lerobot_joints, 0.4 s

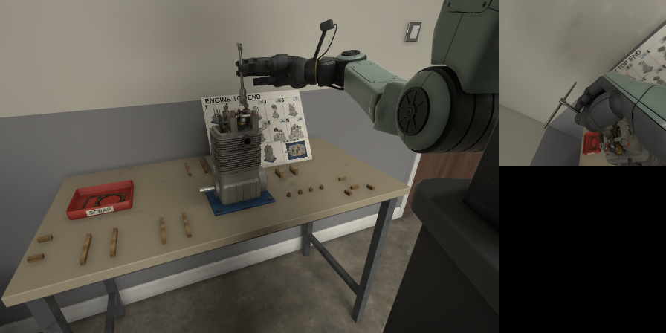R joints -5 -2 100 81 -68 15, 491 291 1151, -32 95 -3, 94 32 -11, 3, tips 20 43 148, 31 66 150, 8 65 150, -14 52 68. Torso joints 830. Base. Camera -214 221 1218, 89 7 -45, 8 -100 -1
{"j1.pos": -5.3, "j2.pos": -1.6, "j3.pos": 100.3, "j4.pos": 81.0, "j5.pos": -67.7, "j6.pos": 15.5, "grip.pos": 2, "thumb_x.pos": 19.6, "thumb_y.pos": 43.4, "thumb_z.pos": 148.4, "index_x.pos": 30.8, "index_y.pos": 65.7, "index_z.pos": 149.8, "middle_x.pos": 7.8, "middle_y.pos": 65.0, "middle_z.pos": 150.0, "ring_x.pos": -14.2, "ring_y.pos": 51.7, "ring_z.pos": 67.8, "t1.pos": 830.4, "forward.pos": 0.0, "left.pos": 0.0, "turn_left.pos": 0.0}

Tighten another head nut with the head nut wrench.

{"j1.pos": -11.2, "j2.pos": 14.8, "j3.pos": 85.1, "j4.pos": 74.8, "j5.pos": -80.2, "j6.pos": 25.8, "grip.pos": 0, "thumb_x.pos": 20.5, "thumb_y.pos": 57.8, "thumb_z.pos": 143.6, "index_x.pos": 29.3, "index_y.pos": 58.9, "index_z.pos": 147.1, "middle_x.pos": 7.3, "middle_y.pos": 56.8, "middle_z.pos": 145.8, "ring_x.pos": -14.3, "ring_y.pos": 51.6, "ring_z.pos": 68.0, "t1.pos": 830.4, "forward.pos": 0.0, "left.pos": -0.1, "turn_left.pos": 0.0}
